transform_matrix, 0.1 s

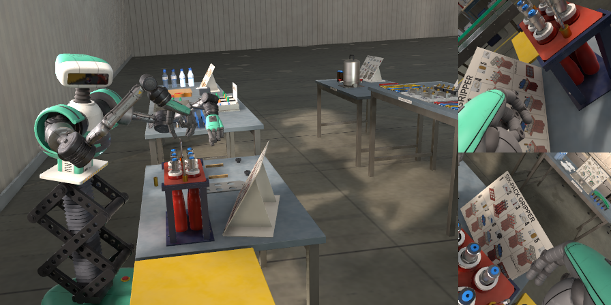R 566 -288 410, 0 -1 -100, 84 54 -1, 32, tips 15 23 124, 23 70 125, 7 70 126, -10 40 66, -22 39 60. L 579 136 248, 0 -1 -100, -30 95 -1, 26, tips 16 -18 107, 16 -74 108, 6 -43 74, -10 -40 66, -21 -39 60. Base. Camera 1014 -1834 799, -17 94 -28, 99 16 -5
right matrix: -0.539 0.842 -0.005 0.566 0.842 0.539 -0.006 -0.288 -0.003 -0.007 -1.000 0.410; gripper: 0.032; thumb: 0.015 0.023 0.124; index: 0.023 0.070 0.125; middle: 0.007 0.070 0.126; ring: -0.010 0.040 0.066; little: -0.022 0.039 0.060
left matrix: -0.953 -0.302 -0.003 0.579 -0.302 0.953 -0.008 0.136 0.005 -0.007 -1.000 0.248; gripper: 0.026; thumb: 0.016 -0.018 0.107; index: 0.016 -0.074 0.108; middle: 0.006 -0.043 0.074; ring: -0.010 -0.040 0.066; little: -0.021 -0.039 0.060
base: 0.000 0.000 0.000

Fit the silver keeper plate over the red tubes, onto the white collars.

right little: -0.021 0.039 0.060
left matrix: -0.953 -0.303 -0.003 0.587 -0.303 0.953 -0.004 0.176 0.004 -0.003 -1.000 0.205; gripper: 0.023; thumb: 0.016 -0.019 0.107; index: 0.016 -0.073 0.108; middle: 0.006 -0.043 0.075; ring: -0.010 -0.041 0.066; little: -0.020 -0.039 0.060
